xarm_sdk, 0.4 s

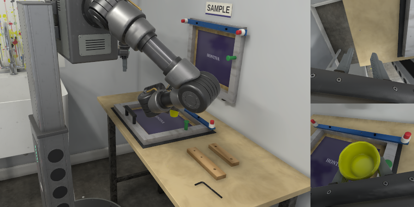R 403 -188 113, 75 34 -57, 42 -91 0, 50. L 400 340 171, 0 0 -100, -50 -87 0, 40. Base. Camera -285 -1127 602, 49 79 -37, 86 -51 3
right.set_servo_cartesian([403.5, -188.4, 112.5, -179.8, -55.2, 24.5])
right.set_gripper_position(386)
left.set_servo_cartesian([400.1, 340.3, 170.6, -179.8, -0.1, -30.1])
left.set_gripper_position(312)
base.move(0.0, 0.0, 0.0)

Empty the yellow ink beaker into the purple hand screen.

right.set_servo_cartesian([393.3, -101.0, 98.6, -179.7, -55.2, 37.7])
right.set_gripper_position(358)
